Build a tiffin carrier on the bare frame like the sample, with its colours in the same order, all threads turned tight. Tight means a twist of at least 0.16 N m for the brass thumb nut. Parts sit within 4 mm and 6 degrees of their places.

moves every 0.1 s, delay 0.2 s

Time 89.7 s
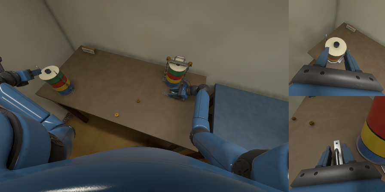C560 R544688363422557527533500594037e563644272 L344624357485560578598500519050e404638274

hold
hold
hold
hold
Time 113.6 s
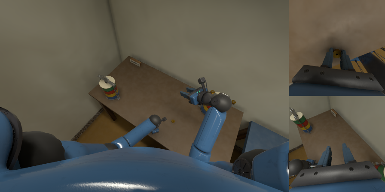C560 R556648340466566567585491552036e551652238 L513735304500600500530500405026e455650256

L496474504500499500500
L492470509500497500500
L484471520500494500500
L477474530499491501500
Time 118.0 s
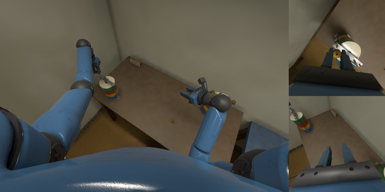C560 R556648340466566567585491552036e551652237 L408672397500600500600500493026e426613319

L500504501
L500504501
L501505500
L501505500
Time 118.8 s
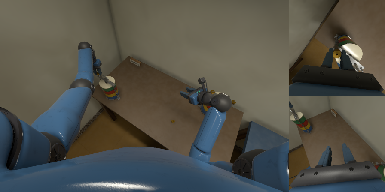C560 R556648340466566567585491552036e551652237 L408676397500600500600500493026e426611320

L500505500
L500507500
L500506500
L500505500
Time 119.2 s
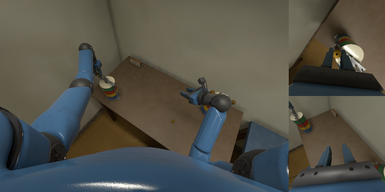C560 R556648340466566567585491552036e551652238 L408679397500600500600500493026e426611320

L501504500
L501501500
hold
hold
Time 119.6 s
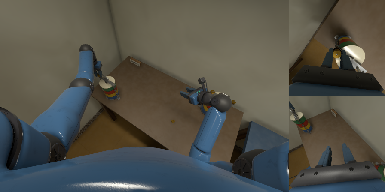C560 R556648340466566567585491552036e551652238 L408680397500600500600500493026e426610320

L501501500500513500500
L501501500500528500500
L501501500500540500500
L501501500500549500500
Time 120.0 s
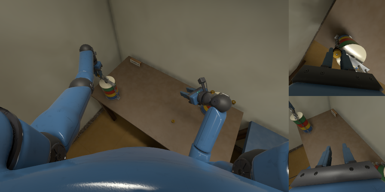C560 R556648340466566567585491552036e551652238 L408680397500600500598500480026e426610320

L501501500500552500500
L501501500500553500500
L501501500500553500500
L501501500500553500500
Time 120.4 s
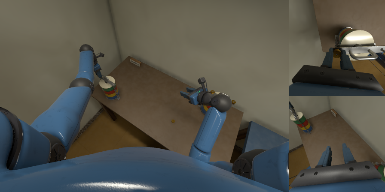C560 R556648340466566567585491552036e551652238 L408680397500600500559500420026e426610320

L500501500500553500500
L500501500500553500500
L501501500500553500500
L501501500499553500500
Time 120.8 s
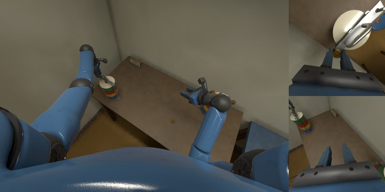C560 R556648340466566567585491552036e551652238 L408680397500600500483500401026e426611320

L501501500499553500500
L501501500500553499500
L501501500500553499500
L501501500500553500500
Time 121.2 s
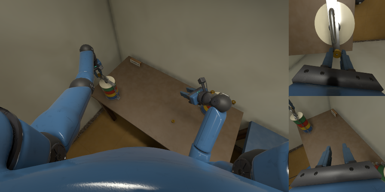C560 R556648340466566567585491552036e551652238 L408680397500600500417500444026e426611320

L501501500500553500500
L501501500500553500500
L501501500500553500500
L501501500499553500500
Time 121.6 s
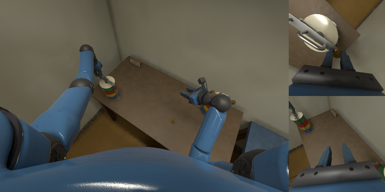C560 R556648340466566567585491552036e551652238 L408681397500600500402500521026e426611320

L501501500499553500500
L501501500500553499500
L501501500500553499500
L501501500500553500500
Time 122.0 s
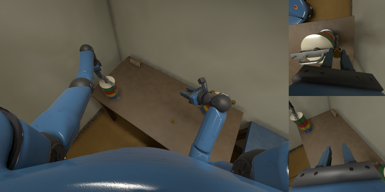C560 R556648340466566567585491552036e551652238 L408681397499600500447500585026e426610321

L501501500500553500500
L501501500500553500500
L501501500500553500500
L501501500499551500500
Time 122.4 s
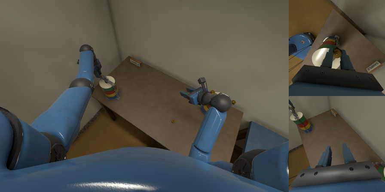C560 R556648340466566567585491552036e551652238 L408681397500600500525500597026e426611320

L501501500499544500500
L501501500500534500510
L501501500500519500507
hold
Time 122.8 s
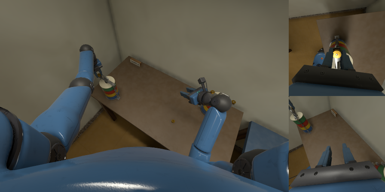C560 R556648340466566567585491552036e551652238 L408681398499600500582500557026e426610321

hold
L500499500500497500500
L500499499500486500500
L499499499500473500500
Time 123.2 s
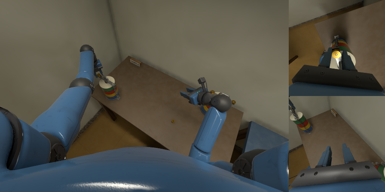C560 R556648340466566567585491552036e551652237 L408681397499600500587501548033e426610320

L499499500500461500500
L500499500500452500500
L500500500500449500500
L500500500500448500500
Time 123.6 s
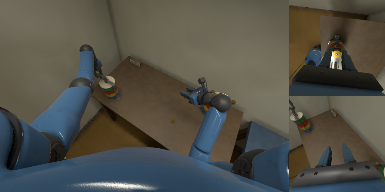C560 R556648340466566567585491552036e551652238 L408681397500600500556500583033e426610321

L500499500500448500500
L500499500500448500500
L500500499500447501500
L500500500500447501500
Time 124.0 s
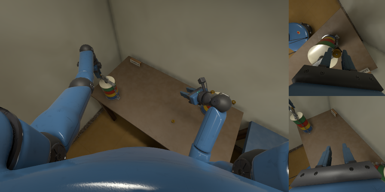C560 R556648340466566567585491552036e551652237 L408681397500600500480500598033e426610320

L501500500500448500500
L500499500500448500500
L500500499500448500500
L500500500500448500500
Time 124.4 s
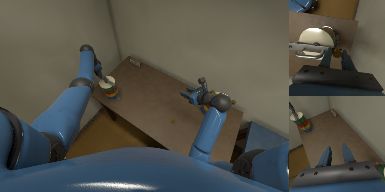C560 R556648340466566567585491552036e551652237 L408681397500600500415500553033e426610320

L500500500500448500500
L500499500500448500500
L500499499500448500500
L500499500500447501500
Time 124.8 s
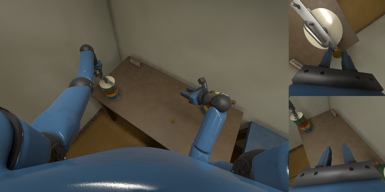C560 R556648340466566567585491552036e551652238 L408681397500600500403500476033e426610321

L500500500500447501500
L500500500500448500500
L500500500501448500500
L500499500501448500500
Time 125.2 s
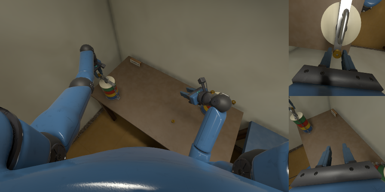C560 R556648340466566567585491552036e551652238 L408681397500600499450499413033e426610321

L500500499500448500500
L500500499500447500500
L500500500500447500500
L500500500500449500500
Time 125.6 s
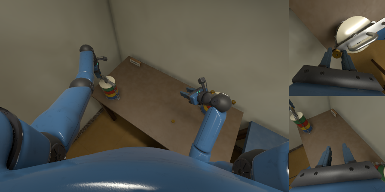C560 R556648340466566567585491552036e551652238 L408681397500600500527500404033e426611320

L500499500500457500500
L500499500500467500500
L500500500500481500500
hold
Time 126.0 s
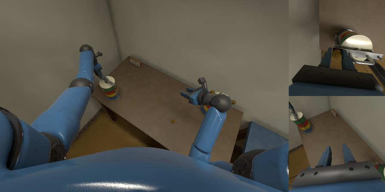C560 R556648340466566567585491552036e551652237 L408681397500600500583500444033e426610320

hold
L500499500500501500467
hold
hold
hold
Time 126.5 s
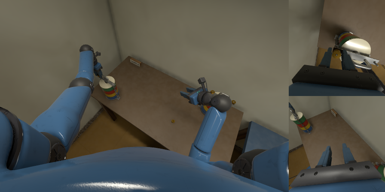C560 R556648340466566567585491552036e551652237 L408681397500600500589500454033e426610320

hold
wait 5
L501500498
hold
hold
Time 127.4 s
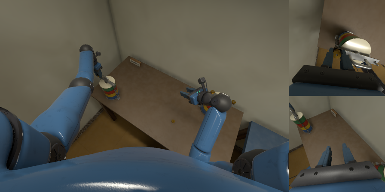C560 R556648340466566567585491552036e551652237 L408681397500600500588500453025e426610320

hold
L501500499500513500500
L501500499500528500500
L501500499500540500500
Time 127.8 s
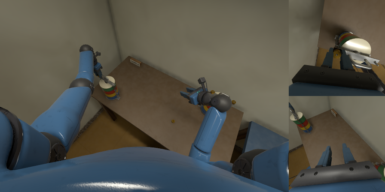C560 R556648340466566567585491552036e551652237 L408681397500600500588500453025e426611320

L501500499500548500500
L501500499500552500500
L500500499500552500500
L500500499500552500500
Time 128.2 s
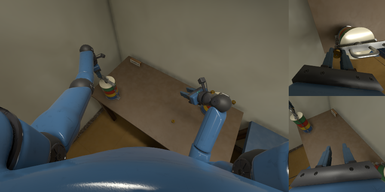C560 R556648340466566567585491552036e551652237 L408681397500600500549500413025e426611320

L500499499500552500500
L501499499499552500500
L501499500499552500500
L500499500500553500500
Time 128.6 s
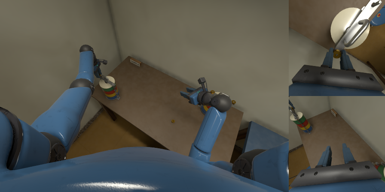C560 R556648340466566567585491552036e551652237 L408681397500600500472500404025e426611320

L500499500500553500500
L500499500500552500500
L500499500500552499500
L500499500500553499500
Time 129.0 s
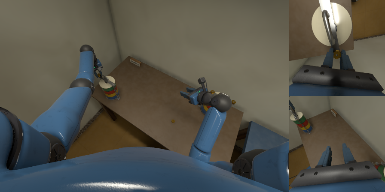C560 R556648340466566567585491552036e551652238 L408681397499600499411499454024e426611320

L501499500500553500500
L501499500500552500500
L501499500500552499500
L501499499500552499500
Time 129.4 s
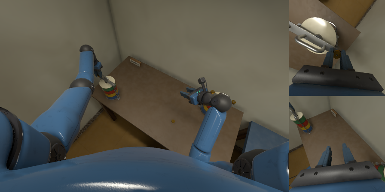C560 R556648340466566567585491552036e551652237 L408681397499600500405499532024e427611320

L501499499500553499500
L501499499499553499500
L502499499499552500500
L502499498500552500500
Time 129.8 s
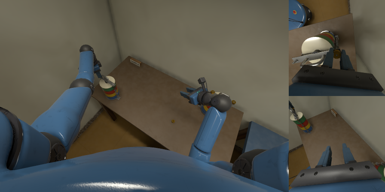C560 R556648340466566567585491552036e551652237 L408681397500600500457500590024e426611320

L501499498499553499500
L501499498499553499500
L502499499500551500500
L502499498500543500500
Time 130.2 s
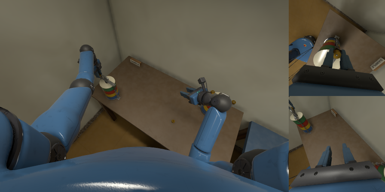C560 R556648340466566567585491552036e551652237 L408681397500600500535500594024e426611320

L501499498499533499510
L501499498499519500509
L501499499500506500500
hold
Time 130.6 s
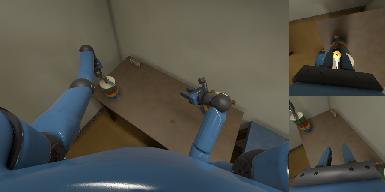C560 R556648340466566567585491552036e551652237 L408681397500600500585500553024e426611320

hold
hold
L500500500500498500500
L500500500500487500500
